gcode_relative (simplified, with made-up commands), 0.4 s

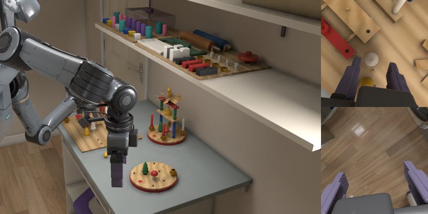R 540 -374 503, 0 0 -100, 0 -100 0, 94. L 276 756 114, 19 40 -90, 91 -42 0, 44. Base. Camera 617 -1176 1043, 3 91 -41, 100 -1 4

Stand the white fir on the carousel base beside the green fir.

T2 G91 G1 X-1.9 Y1.7 Z-1.7
